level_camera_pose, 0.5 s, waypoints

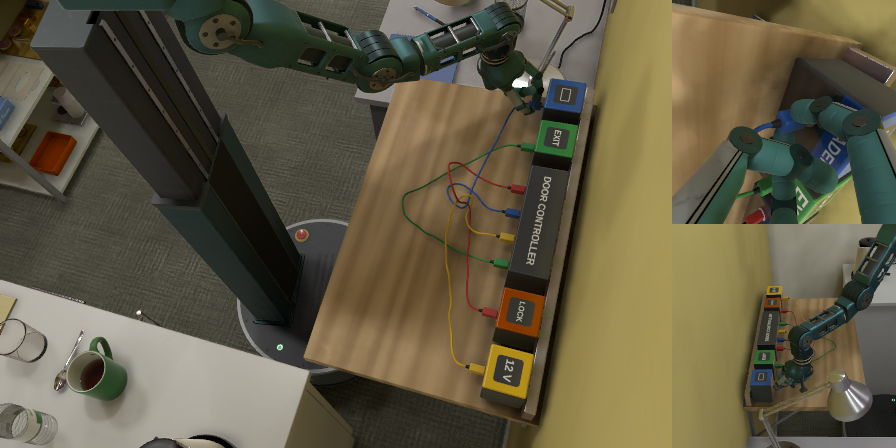R 245 1160 843, 54 81 -24, 66 -59 -47, 24, tips 0 30 106, 13 8 152, -14 8 152. Base. Camera 1207, -14 89 44, 99 16 0
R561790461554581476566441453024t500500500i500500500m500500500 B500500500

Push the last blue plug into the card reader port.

R565790459554580476566441453009t500500499i490495495m510494495 B500500501
